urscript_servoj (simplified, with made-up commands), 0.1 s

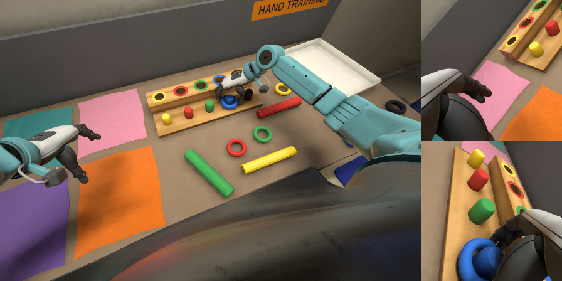R joints 42 42 -32 83 74 -67 -40, 537 -274 835, 0 0 -100, 58 82 0, 67, tips 15 5 124, 20 88 125, 4 86 125. L joints 46 57 -44 143 44 -88 52, 399 197 962, 0 0 -100, -97 26 0, 96, tips 15 12 123, 21 -106 124, 4 -106 125. Torso joints 301. Base. Head -22 61. Camera 132 -25 1338, 45 -18 -87, -38 -93 0
right: servoj([0.7254, 0.7397, -0.5583, 1.4482, 1.2905, -1.1660, -0.7049])
right: rq_move(77)
right: set_thumb([0.015, 0.005, 0.124])
right: set_index([0.020, 0.088, 0.125])
right: set_middle([0.004, 0.086, 0.125])
left: servoj([0.8023, 0.9975, -0.7636, 2.4994, 0.7622, -1.5322, 0.9149])
left: rq_move(0)
left: set_thumb([0.015, 0.012, 0.123])
left: set_index([0.021, -0.106, 0.124])
left: set_middle([0.004, -0.106, 0.125])
set_torso([0.301])
set_base([0.000, 0.000, 0.0000])
set_head([-0.3879, 1.0633])

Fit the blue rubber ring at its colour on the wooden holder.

right: servoj([0.7199, 0.7349, -0.5600, 1.4381, 1.2887, -1.1564, -0.7143])
right: rq_move(89)
right: set_thumb([0.016, 0.008, 0.125])
right: set_index([0.021, 0.085, 0.125])
right: set_middle([0.004, 0.085, 0.125])
